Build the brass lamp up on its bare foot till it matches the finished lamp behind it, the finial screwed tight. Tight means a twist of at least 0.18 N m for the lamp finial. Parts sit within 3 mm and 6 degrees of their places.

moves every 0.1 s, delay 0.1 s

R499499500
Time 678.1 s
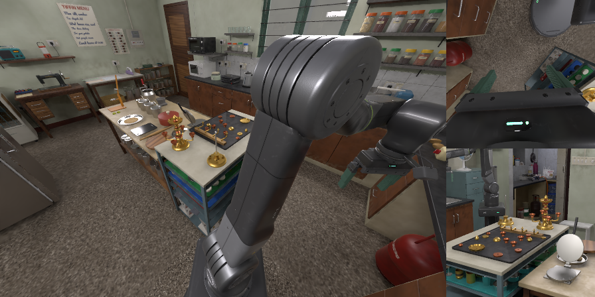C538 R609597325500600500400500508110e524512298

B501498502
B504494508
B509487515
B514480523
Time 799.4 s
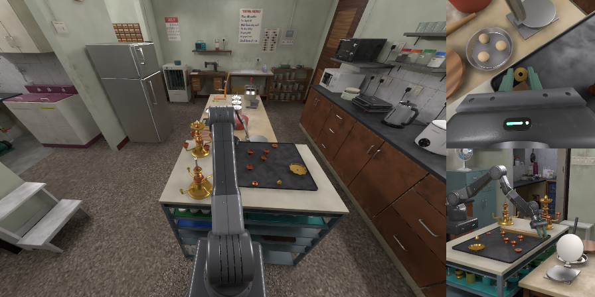C538 R524666483537574556583500444029e499565380

hold
hold
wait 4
R500482499
R500464498
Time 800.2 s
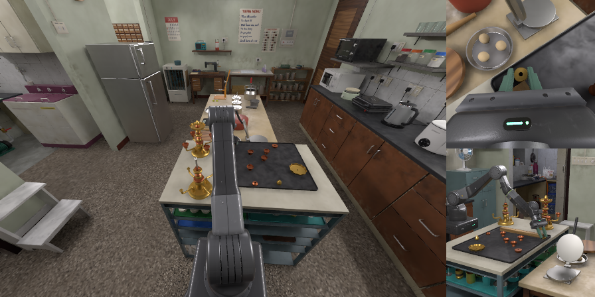C538 R524666482537575555583500444029e499565380

R497453494
R494452488
R488456478
R483464467
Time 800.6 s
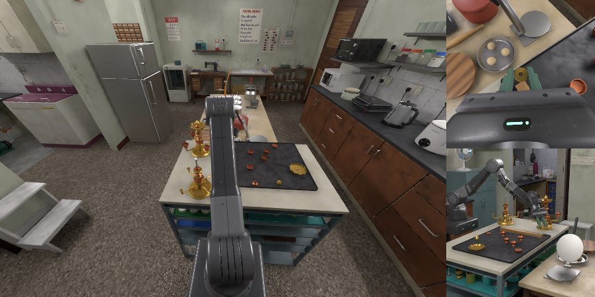C538 R523646479537574556583500444028e498553372

R480471460
R479475457
R479477457
R478478457
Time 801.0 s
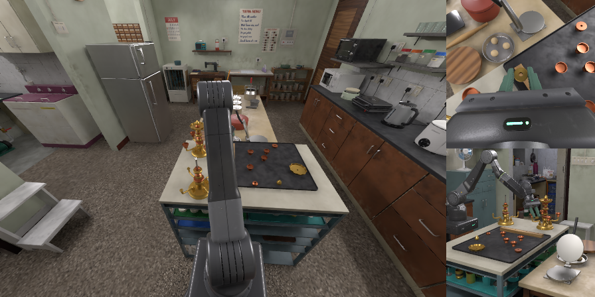C538 R514634462537574556583500445028e494538358

R478478456
R478477456
R478477457
R478478457
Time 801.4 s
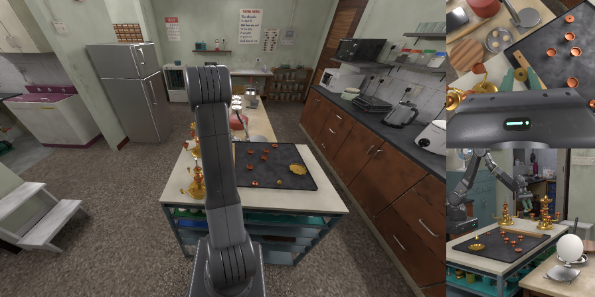C538 R505625446537574556583500445028e491526342

R478478456
R478477456
R478477457
R478477457
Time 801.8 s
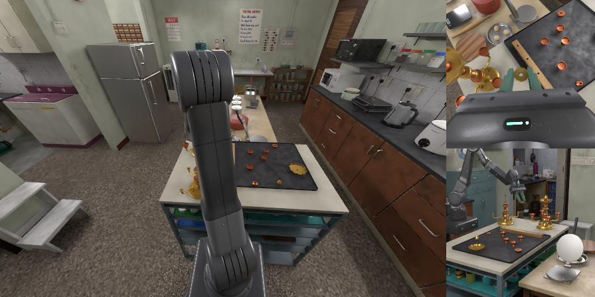C538 R494614426537574556583500445028e490518324

R477478457
R477479456
R477483455
R477487454
